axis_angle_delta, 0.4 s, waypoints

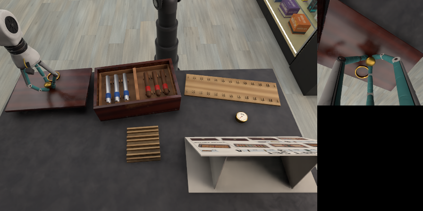R 110 -673 915, 0 0 -100, -52 -86 1, 13, tips 0 -12 198, 11 7 199, -12 7 199. Base. Camera 775 -543 1541, -45 27 -85, 54 84 -2

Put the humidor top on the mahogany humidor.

position: 2.2 3.5 9.0; rotation: 0.00 -0.05 1.00 2.3; gripper: 2.2; thumb: 0.0 2.3 -0.9; index: -2.8 -1.8 -1.4; middle: 2.9 -1.8 -1.4
base: 0.0 0.0 0.0
